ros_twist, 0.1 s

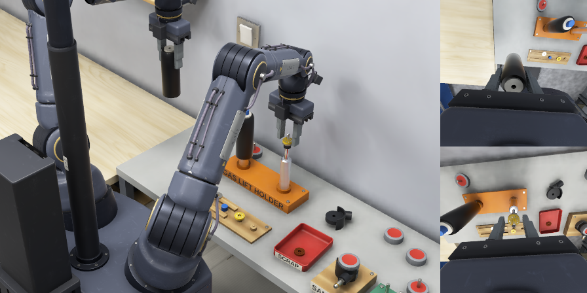R 561 -79 203, 0 0 -100, 0 -100 0, 39. L 443 236 353, 0 -1 -100, -1 -100 1, 50. Base. Camera -648 -991 1240, 59 56 -58, 70 -72 1

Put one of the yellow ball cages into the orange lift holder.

right_twist: {linear: {x: -0.008, y: 0.000, z: 0.042}, angular: {x: 0.00, y: 0.00, z: 0.00}}
right_gripper: {position: 0.039}
left_twist: {linear: {x: 0.000, y: 0.000, z: 0.000}, angular: {x: 0.00, y: 0.00, z: 0.00}}
left_gripper: {position: 0.040}
cmd_vel: {linear: {x: 0.000, y: 0.000}, angular: {z: 0.00}}
